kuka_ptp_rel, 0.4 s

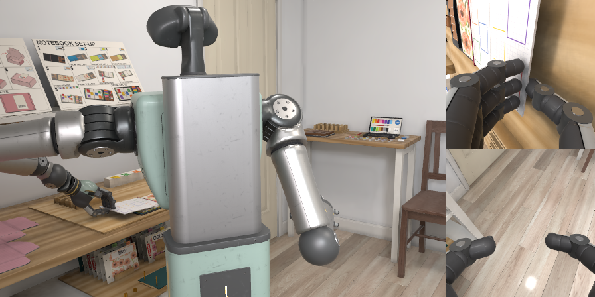R joints -36 1 36 125 -18 -32 116, 386 -500 729, 78 -35 -53, -41 -91 0, 48, tips 0 -34 129, 23 103 129, 0 32 131, -23 100 131. L joints 58 85 -81 125 -26 4 68, 479 229 838, 43 -64 -64, -38 52 -77, 1, tips 0 12 147, 23 -6 146, 0 -6 146, -23 -7 146. Torso joints 641. Base. Camera -1006 245 1300, 94 -28 -19, -29 -96 -3

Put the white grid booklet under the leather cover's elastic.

R: GRIP(48.1)
L: PTP_REL {A1 8.01, A2 -1.88, A3 -7.70, A4 -0.50, A5 -0.05, A6 -0.86, A7 1.40}
L: GRIP(0.0)
L: SET_index({index_x 0.0, index_y -0.9, index_z -0.1})
L: SET_ring({ring_x 0.0, ring_y -1.4, ring_z 0.3})
